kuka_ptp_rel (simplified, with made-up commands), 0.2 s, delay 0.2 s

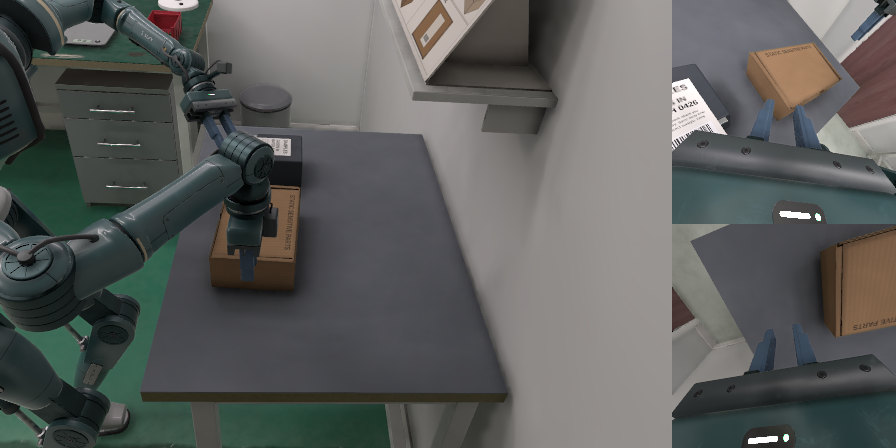R joints 81 35 -76 87 -97 98 -128, 519 -176 971, 0 1 -100, 4 100 1, 25. L joints 42 82 -60 121 -71 25 -25, 440 218 962, 49 -70 -52, -72 -66 21, 28. Torso joints 400. Base. Camera 585 -843 1605, 8 78 -63, 100 -3 8

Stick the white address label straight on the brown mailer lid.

L: PTP_REL {A1 -6.64, A2 2.76, A3 1.89, A4 -1.55, A5 26.46, A6 0.18, A7 -17.28}
